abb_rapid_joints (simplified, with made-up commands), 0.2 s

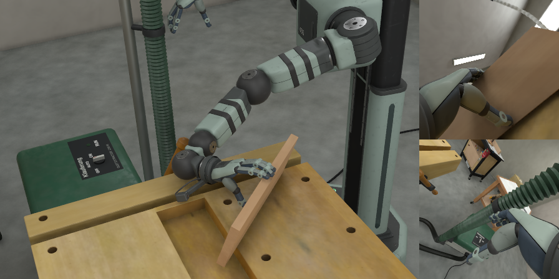R joints 149 7 70 98 70 -19 1, 468 -2 223, 0 0 -100, 100 0 0, 81, tips 13 -10 103, 18 89 104, 3 90 105, -11 90 102. L joints 74 -5 -87 49 4 -89 104, 454 554 63, -56 68 -46, 35 -31 -88, 81, tips 15 13 101, 19 -103 96, 4 -104 98, -10 -103 95. Torso joints 659. Camera 761 1574 937, -17 -81 -56, -97 24 -6
T_ROB_R: MoveAbsJ [148.9,6.9,70.0,97.9,70.0,-19.2,0.5], v10, fine, tool0;
T_ROB_R: g_MoveTo 80.6;
T_ROB_R: Set_thumb [12.5,-10.3,103.3];
T_ROB_R: Set_index [17.8,89.0,104.3];
T_ROB_R: Set_middle [3.3,89.6,105.3];
T_ROB_R: Set_ring [-10.6,89.9,102.2];
T_ROB_L: MoveAbsJ [73.9,-5.3,-87.4,49.0,3.6,-89.1,104.0], v10, fine, tool0;
T_ROB_L: g_MoveTo 80.6;
T_ROB_L: Set_thumb [15.0,12.5,101.4];
T_ROB_L: Set_index [19.1,-103.4,95.8];
T_ROB_L: Set_middle [4.4,-103.5,98.3];
T_ROB_L: Set_ring [-9.8,-103.2,94.5];
Set_torso [658.6];

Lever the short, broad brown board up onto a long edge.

T_ROB_R: MoveAbsJ [148.8,6.8,69.9,97.5,70.0,-19.3,0.3], v20, fine, tool0;
T_ROB_L: MoveAbsJ [73.4,-3.8,-87.3,43.3,3.5,-93.4,104.0], v150, fine, tool0;
T_ROB_L: Set_thumb [14.2,25.3,94.7];
T_ROB_L: Set_index [18.0,-101.2,96.0];
T_ROB_L: Set_middle [3.1,-101.9,97.3];
T_ROB_L: Set_ring [-10.9,-102.9,94.4];
